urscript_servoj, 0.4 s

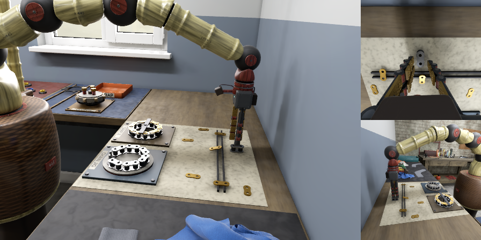R joints -11 60 13 42 0 65 7, 831 160 856, -1 -1 -100, 7 -100 0, 35. Torso joints 208. Base. Camera 749 -735 1261, -13 92 -37, 99 15 4
servoj([-0.1965, 1.0413, 0.2334, 0.7315, -0.0021, 1.1396, 0.1234])
rq_move(188)
set_torso([0.208])
set_base([0.000, 0.000, 0.0000])

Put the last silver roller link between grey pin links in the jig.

servoj([-0.1951, 1.0586, 0.2301, 0.7159, 0.0043, 1.1247, 0.1456])
